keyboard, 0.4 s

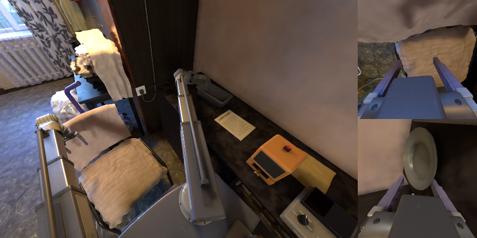R 123 590 969, 50 54 67, -33 84 -43, 68. L -605 698 391, 0 100 0, 77 0 63, 80. Camera 1391, 0 75 66, 100 0 0

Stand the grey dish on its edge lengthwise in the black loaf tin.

R> d19 f2 s17 k1 e5
